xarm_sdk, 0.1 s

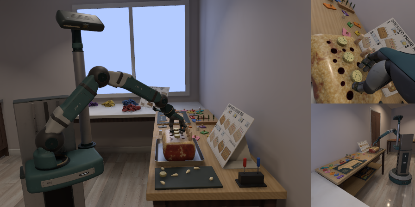R 44 670 144, 0 0 -100, 0 100 0, 41, tips 15 19 124, 24 74 125, 6 75 126. Base. Camera 1061 -60 559, -85 49 -19, 51 86 -3
arm.set_servo_cartesian([43.5, 669.7, 144.5, 179.9, 0.0, -179.9])
arm.set_gripper_position(364)
arm.move_thumb(14.9, 18.7, 124.3)
arm.move_index(24.1, 74.4, 125.4)
arm.move_middle(6.2, 75.2, 125.7)
base.move(0.0, 0.0, 0.0)

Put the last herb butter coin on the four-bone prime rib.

arm.set_servo_cartesian([59.3, 650.3, 159.0, 179.9, 0.0, -181.2])
arm.set_gripper_position(363)
arm.move_thumb(15.0, 18.7, 124.3)
arm.move_index(24.1, 74.5, 125.4)
arm.move_middle(6.2, 75.1, 125.7)
